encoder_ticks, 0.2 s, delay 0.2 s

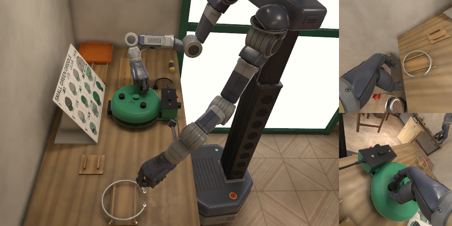R joints -9 31 13 62 29 -103 -104, 470 -96 123, 0 -1 -100, -28 96 -1, 28, tips 16 26 124, 25 69 126, 7 69 125, -10 43 56, -22 41 51. L joints 32 33 18 77 14 -79 -39, 501 504 208, 0 0 -100, -99 -16 0, 42, tips 15 -18 124, 23 -75 126, 6 -75 125, -10 -40 66, -21 -39 60. Torso joints 747. Base. Camera 614 1081 1092, -18 -70 -69, -98 17 8
1948,2399,2194,2755,2377,874,865,28,16,26,124,25,69,126,7,69,125,-10,43,56,-22,41,51,2415,2422,2248,2921,2207,1144,1599,42,15,-18,124,23,-75,126,6,-75,125,-10,-40,66,-21,-39,60,747,0,0,2048

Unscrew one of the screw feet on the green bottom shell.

1839,2194,2277,3026,2357,1150,1361,29,16,25,124,24,69,125,7,69,125,-10,43,59,-22,40,55,2415,2422,2248,2921,2207,1144,1599,42,15,-18,124,23,-76,126,6,-75,125,-10,-40,66,-21,-39,59,747,0,0,2048
